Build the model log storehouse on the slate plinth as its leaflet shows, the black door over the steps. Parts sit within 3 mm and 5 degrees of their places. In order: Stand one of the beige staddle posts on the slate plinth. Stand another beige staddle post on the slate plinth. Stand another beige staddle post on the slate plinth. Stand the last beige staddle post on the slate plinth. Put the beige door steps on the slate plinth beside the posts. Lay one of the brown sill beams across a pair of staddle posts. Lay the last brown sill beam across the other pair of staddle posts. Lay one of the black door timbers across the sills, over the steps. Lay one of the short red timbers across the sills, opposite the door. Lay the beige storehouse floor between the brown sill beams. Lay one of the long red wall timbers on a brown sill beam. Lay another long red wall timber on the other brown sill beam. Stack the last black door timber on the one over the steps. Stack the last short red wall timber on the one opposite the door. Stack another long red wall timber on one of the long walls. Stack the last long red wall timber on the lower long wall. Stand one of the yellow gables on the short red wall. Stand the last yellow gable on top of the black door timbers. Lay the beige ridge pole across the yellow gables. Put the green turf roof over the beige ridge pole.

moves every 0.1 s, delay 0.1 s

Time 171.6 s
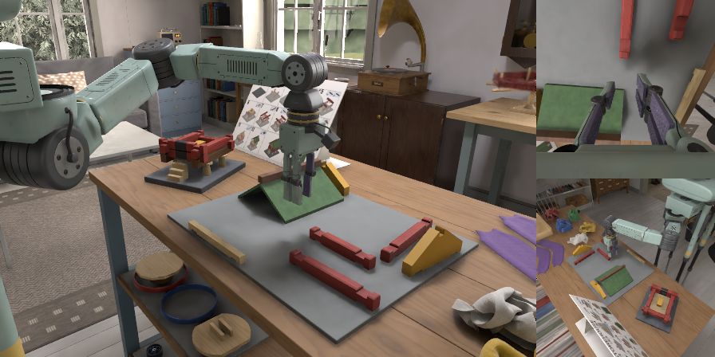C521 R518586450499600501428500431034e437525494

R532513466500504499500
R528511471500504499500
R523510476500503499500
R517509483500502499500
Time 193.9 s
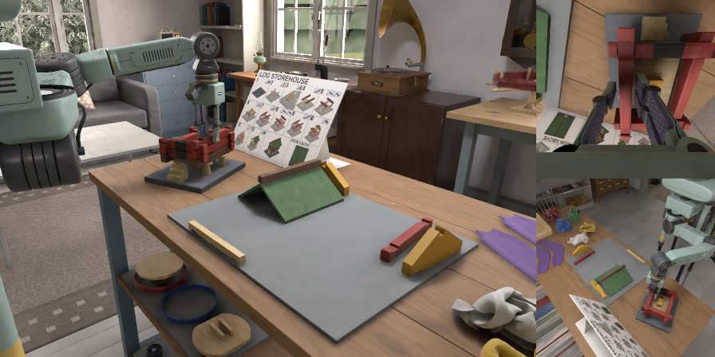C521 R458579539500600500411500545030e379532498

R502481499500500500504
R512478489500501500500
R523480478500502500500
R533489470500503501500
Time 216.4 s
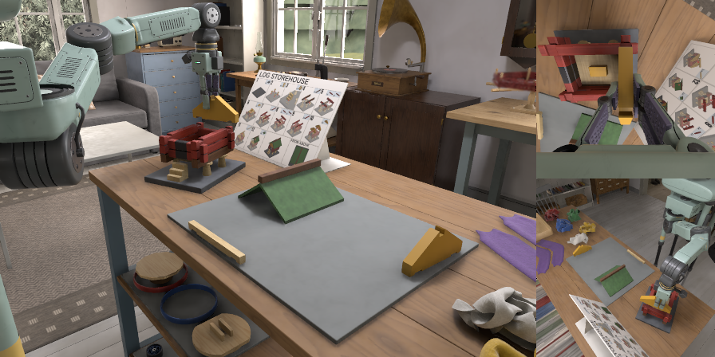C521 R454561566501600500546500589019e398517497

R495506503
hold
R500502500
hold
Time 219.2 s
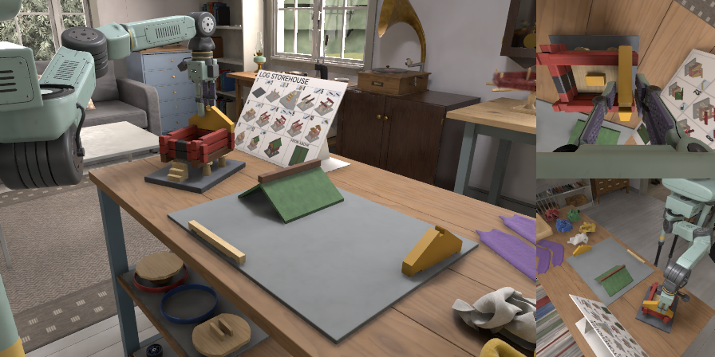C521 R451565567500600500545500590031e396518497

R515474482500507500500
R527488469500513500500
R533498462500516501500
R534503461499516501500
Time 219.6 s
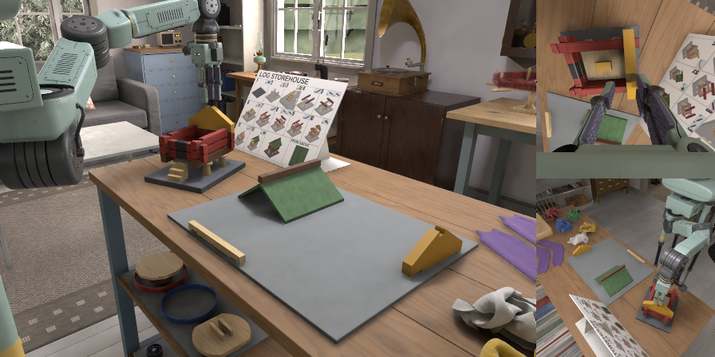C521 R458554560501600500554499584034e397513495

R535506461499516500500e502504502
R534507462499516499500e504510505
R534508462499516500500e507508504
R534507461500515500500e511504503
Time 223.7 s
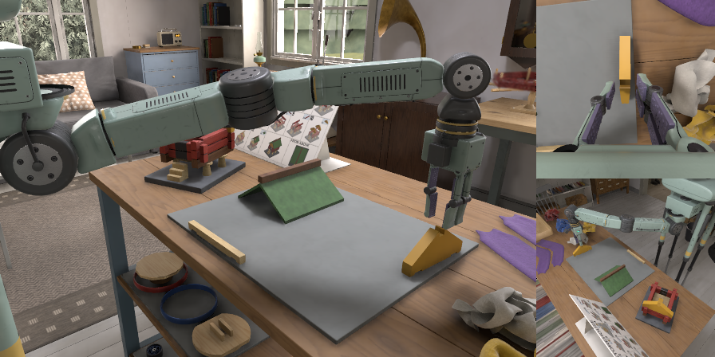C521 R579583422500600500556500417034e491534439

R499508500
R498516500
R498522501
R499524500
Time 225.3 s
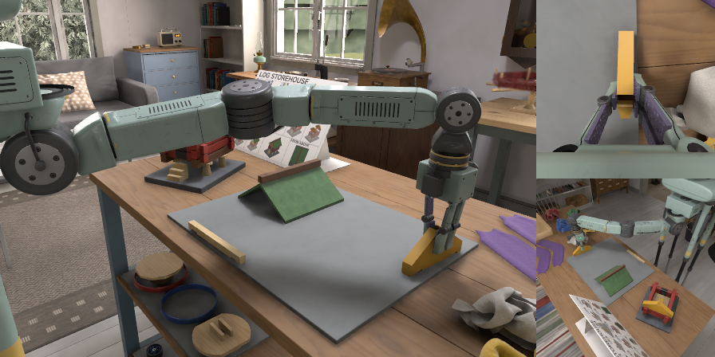C521 R579597422500600500557500418020e491540443

hold
hold
R500498500
R500490500
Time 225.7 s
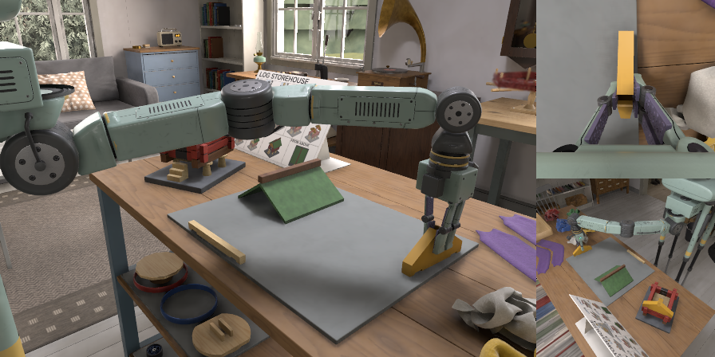C521 R579597422500600500557500418020e491540443

R500481500
R500478500
R500480500
R500486500
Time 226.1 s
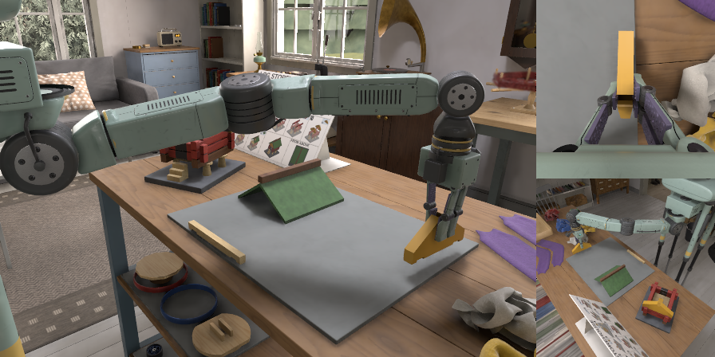C521 R579589422500600500557500418019e491537442

R500491500
R500495500
R500497500
hold
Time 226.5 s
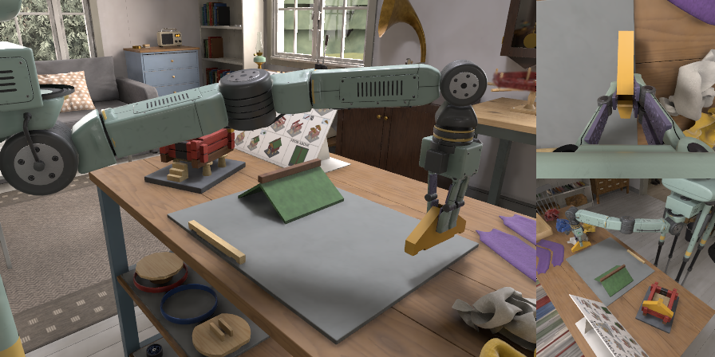C521 R579586422500600500557500418019e491535441

hold
hold
R493498506500502500500
R484496513500504500500
R474493522500506500500
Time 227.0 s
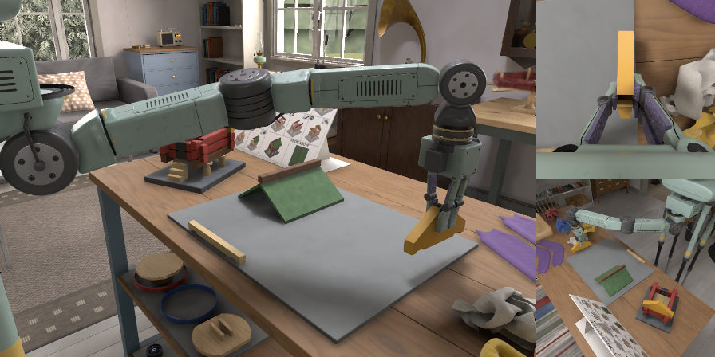C521 R577585423500600500556500417019e490534443

R466491528499507501500
R462490531499508501500
R460490532499509501500
R459489533500509501500
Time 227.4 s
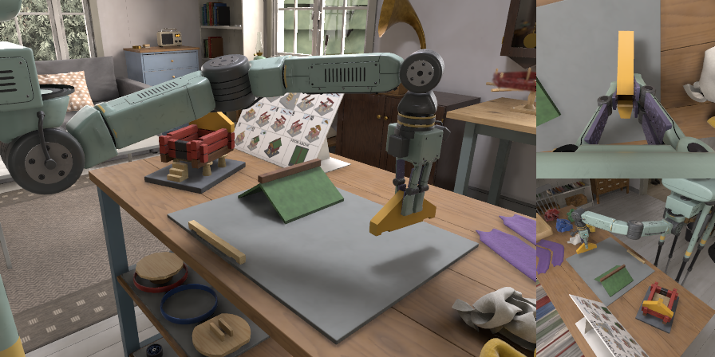C521 R564582434501600500547500412019e478530463

R459489533500509501500
R459490533500509501500
R460490533500509501500
R460489533499509501500
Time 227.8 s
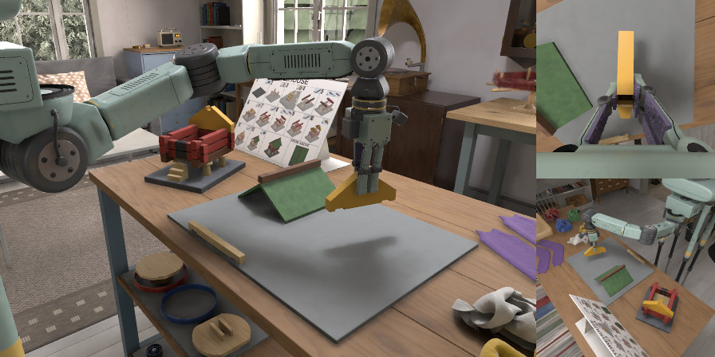C521 R546578448501600500534500406019e461526481

R459489533499509501500
R459489533500509501500
R460490533500509501500
R459490534500509501500
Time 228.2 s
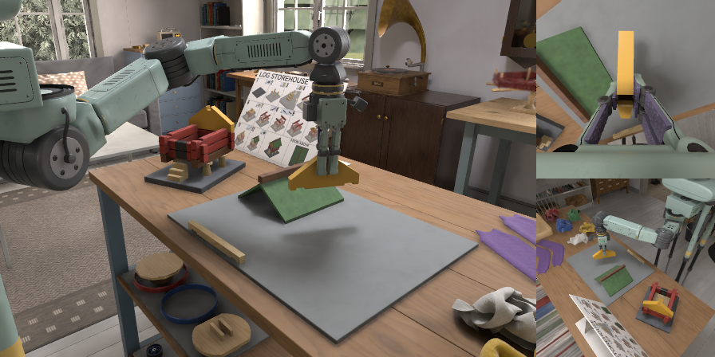C521 R528573463501600500521500402019e442524492

R459491534500509501500
R459491533500509501500
R460492532500509501500
R459492534500510501500
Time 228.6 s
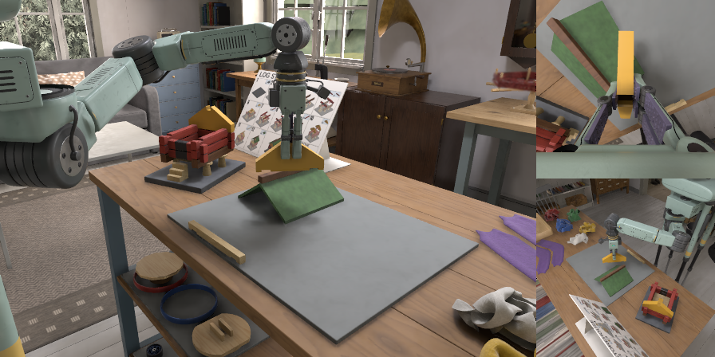C521 R510569477501600500508500400019e423524498

R458492534500510501500
R459493533500509501500
R458493534500509501500
R460492533500509500500e461498496
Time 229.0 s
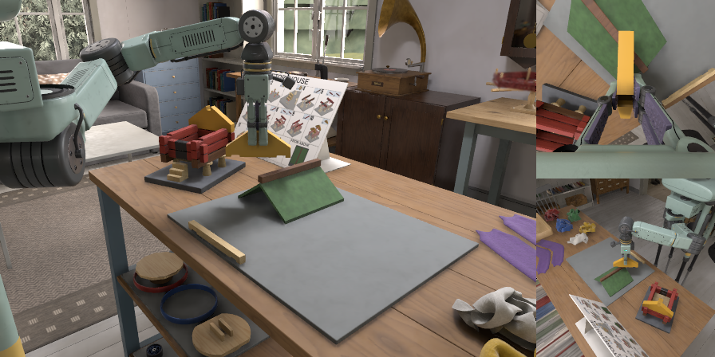C521 R491566492500600500493500400019e404526500

R460493533500508500500e460490491
R459493533500509501500
R459493533500509501500
R460495533500509500500e467493488
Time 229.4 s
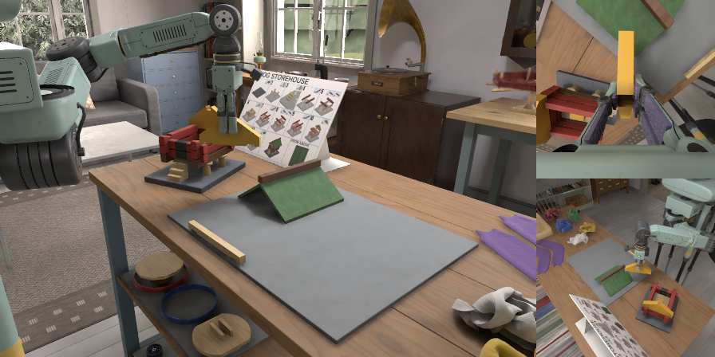C521 R473562506500600500479500402019e386524498

R460497533500509500500e469492487
R459497533500509501500
R461498532500508501500
R466499528501507500500e480495489
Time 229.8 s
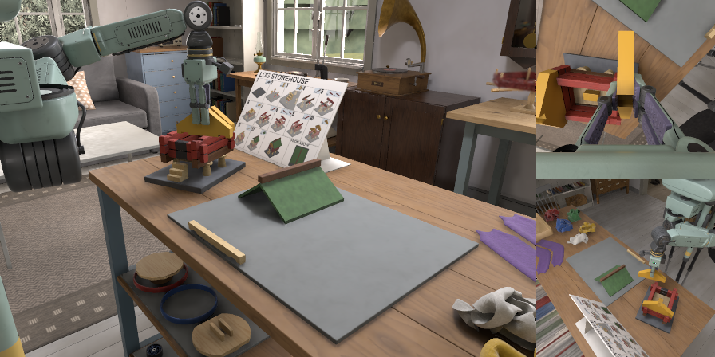C521 R455561521500600499466499406019e373524493

R471499524501506500500e484489488
R477500518501505501500
R485503512500504500500
R492506507
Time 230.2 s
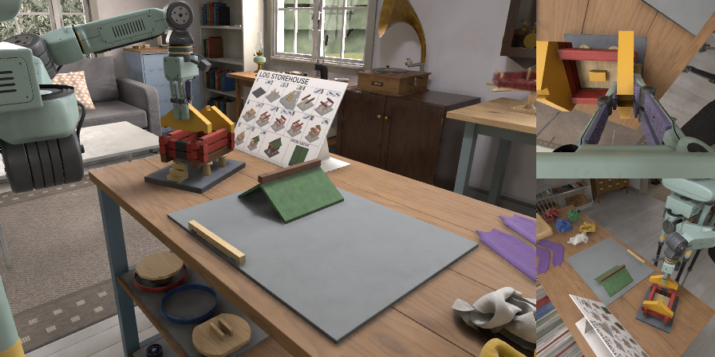C521 R442560532500600500457500410019e366523489

R497505503
R499504501
hold
hold
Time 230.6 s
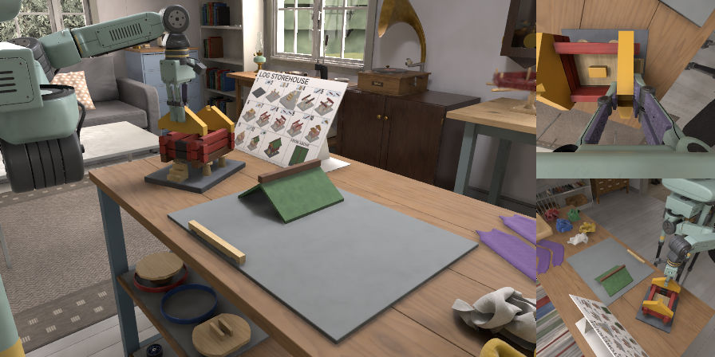C521 R440563534500600500455500411019e364524489

hold
hold
R499505499
R499510498
R499512498
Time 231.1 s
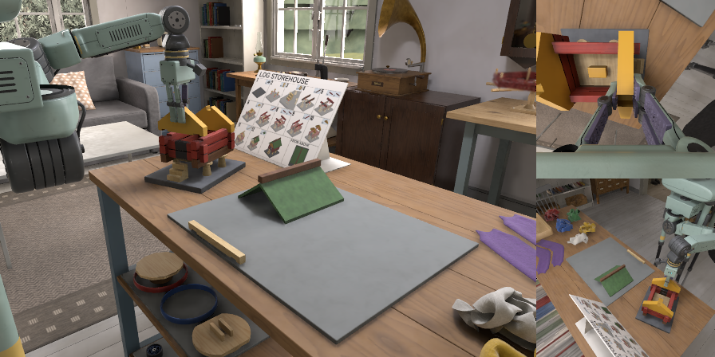C521 R440564533500600500455500410019e364525489

R500511499
R500508500
R500505501
R500503500
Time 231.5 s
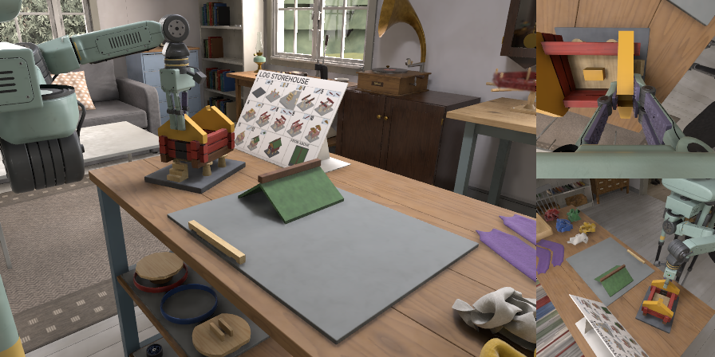C521 R439568533500600500455500410019e363527489

R500501500
hold
hold
R500501500500500500514
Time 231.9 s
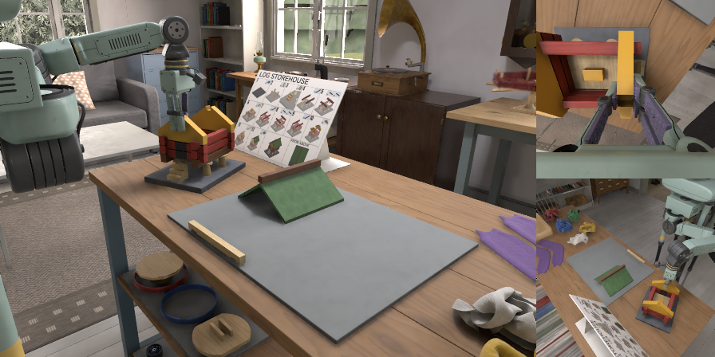C521 R439569533500600500455500410019e363527489

R500501500500500500510
hold
hold
hold
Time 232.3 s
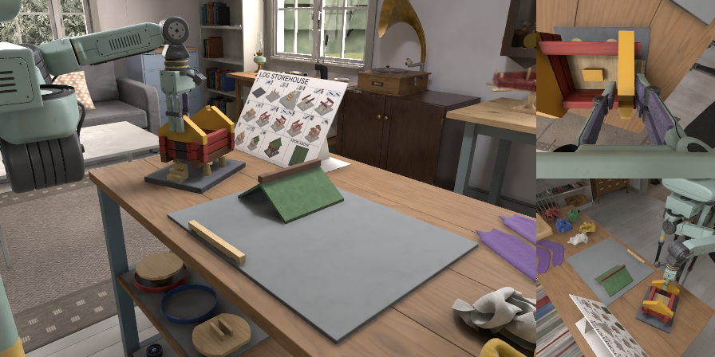C521 R439569533500600500455500410030e363527489

hold
R500491500
R500480500
R501470498500501500503
R502466494
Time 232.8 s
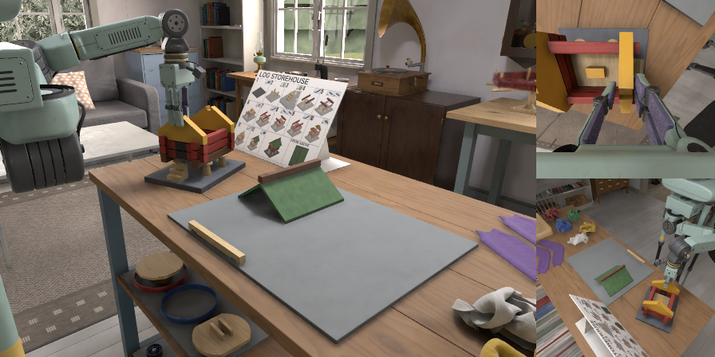C521 R439563533500600500455500411030e363525489

R508475479500503500500
R513490463500504500495
R516505455500505501500
R517514453500505501500
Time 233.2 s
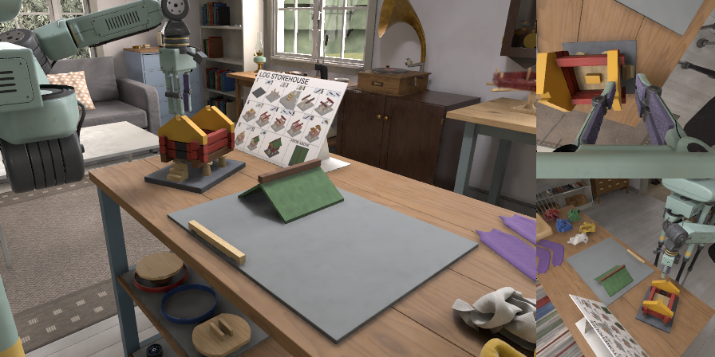C521 R443555522500600500451500413029e364520487

R517519454499506500500
R516520455499506499500
R516522455499505499500
R516522454499505500500
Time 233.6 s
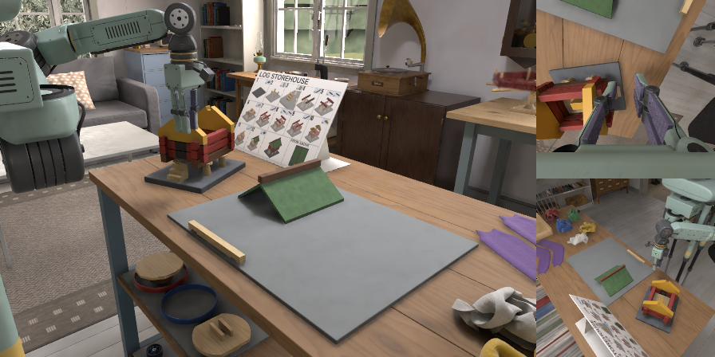C521 R451563502500600501444501417028e363521487

R516521454499505500500
R516521456499505500500
R516521456499506500500
R516521455499506499500
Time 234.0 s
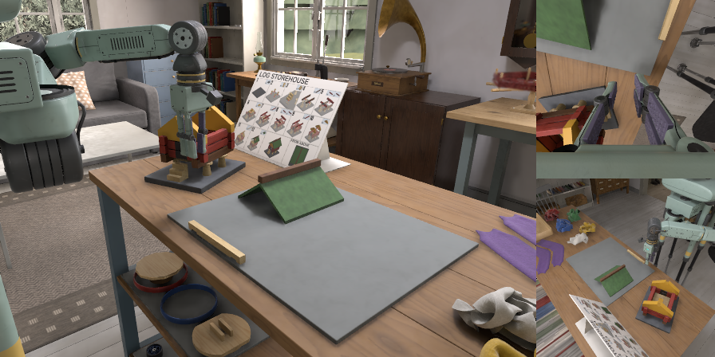C521 R458572482499600501438500422028e368522490

R516521455499505499500e523496508
R516521455499505500500e529496510
R516521455499505500500e537511516
R516520456499505499500e541515516
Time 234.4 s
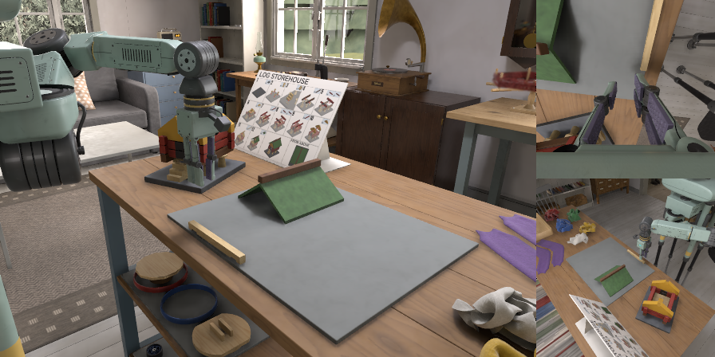C521 R465582462499600501431500427028e379520494

R516521456500505499500
R515520457500505500500
R513517462499505500500
R511514469499504499500
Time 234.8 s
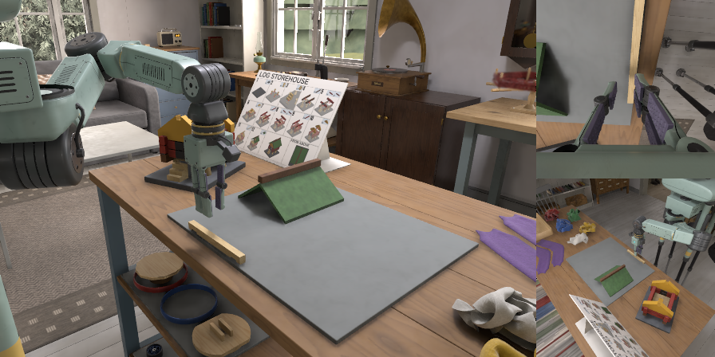C521 R471590443499600501426500433028e399522499

R508512479499503499500
R505511486
R503508493
R501506497
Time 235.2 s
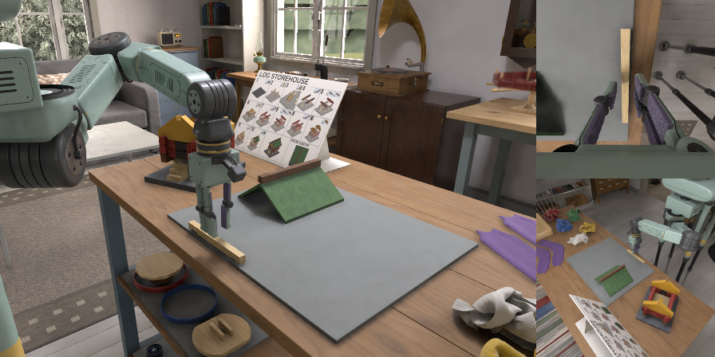C521 R475596435500600500424500435028e411522499

R500504499
hold
R500501500
hold
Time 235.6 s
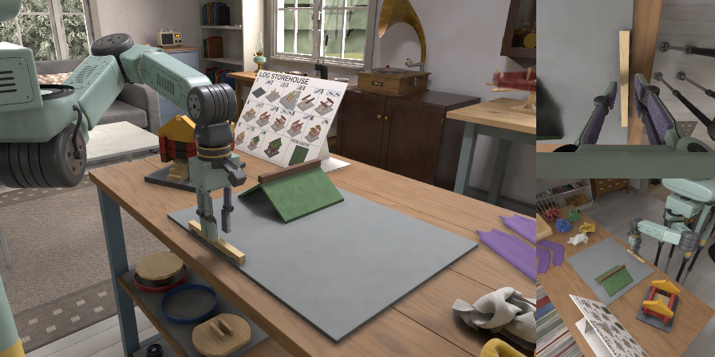C521 R475597435500600500424500435028e413522499

hold
hold
R501506501
R502512501
R502513500
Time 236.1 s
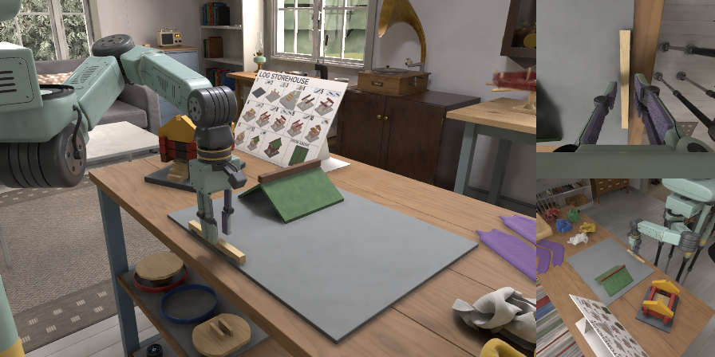C521 R475599435500600500424500435028e413523499

R501511500
R500507500
R500505500
hold
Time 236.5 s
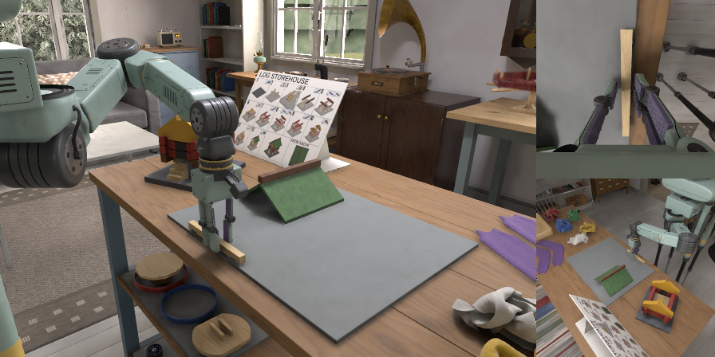C521 R475603435500600500424500435028e415525500

R500501500
R500501500501500500472
hold
hold
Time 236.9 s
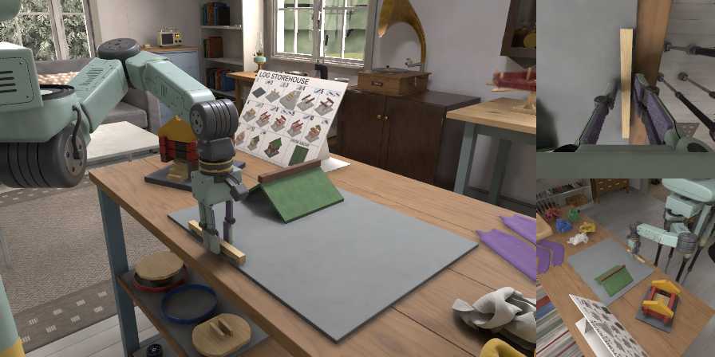C521 R475604435500600500424500435025e415525500

hold
hold
hold
hold
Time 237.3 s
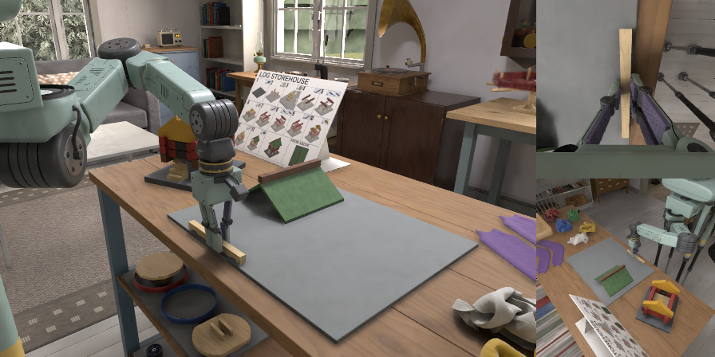C521 R475604435500600501424500435013e415525500

hold
R500498500
R500490500
R500482500
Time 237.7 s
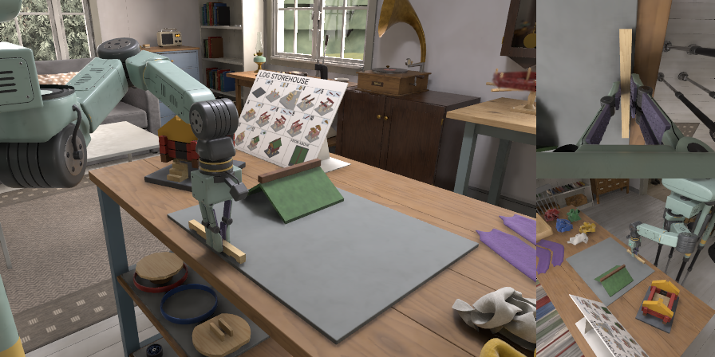C521 R475603435500600501424500435013e415525500

R500479500
R500481500
R500486500e498502501
R500491500e499508504
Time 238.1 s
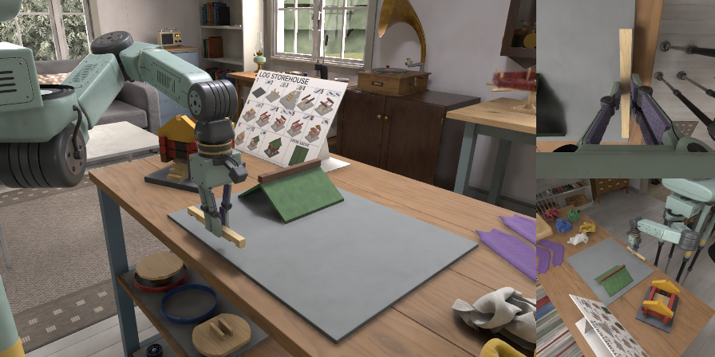C521 R475595435500600501424501435013e413521499

R500495500e501511504
Re502510504
R500500500
hold
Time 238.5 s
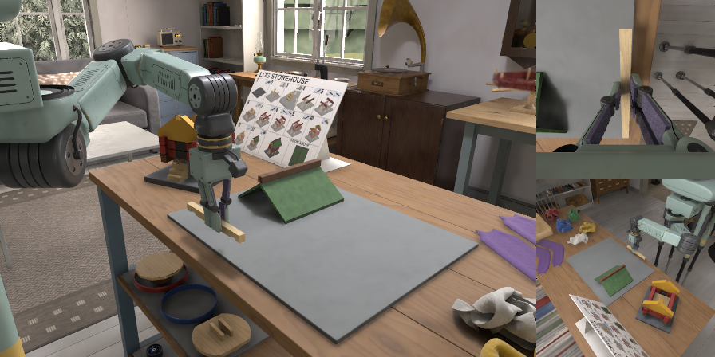C521 R475593435500600500424500435013e413526500

hold
R498496508500503500500
R495491518500506500500
R492485529499509500500
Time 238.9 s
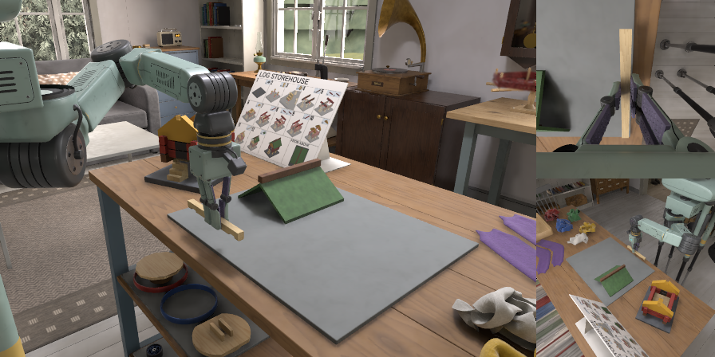C521 R475591437500600501422500438013e412526500

R490481539500511500500
R488478544500513500500
R487477546501514501500
R487477547501514501500
